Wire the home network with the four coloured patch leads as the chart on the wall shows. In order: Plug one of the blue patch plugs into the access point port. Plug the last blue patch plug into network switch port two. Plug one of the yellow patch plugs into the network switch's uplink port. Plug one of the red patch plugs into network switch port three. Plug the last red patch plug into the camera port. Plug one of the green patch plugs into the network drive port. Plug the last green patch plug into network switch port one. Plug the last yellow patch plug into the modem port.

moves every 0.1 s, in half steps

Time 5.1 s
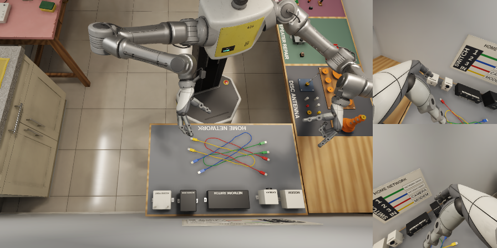C570 R519714332561563452433508426104t509490633i525612635m507613635r489613631e426682406 L642731326432568474451484586073t509510633i516388634m507453580r489456572e701742424

R502460502e502454496 L500460502e498462500
R500474502e502458496 L500474502e498472502
hold
hold
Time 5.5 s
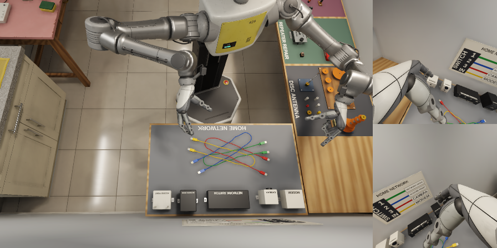C570 R519710332561563452433508426104t509490633i525612635m507613635r489613631e426674406 L642727326432568473451484586073t509510633i516388634m507453580r489456572e701736425

hold
L502496502
hold
hold
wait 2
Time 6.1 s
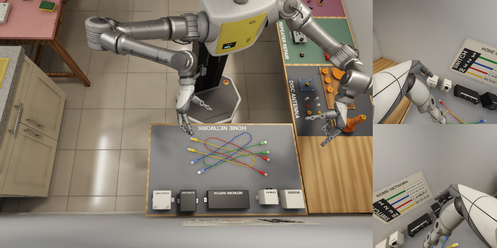C570 R519710331561563452433508426104t509490633i525612635m507613635r489613631e426675406 L642726326432568474451484586073t509510633i516388634m507453580r489456572e701736425

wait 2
B500500499
B501498494
B502495485
B504492475
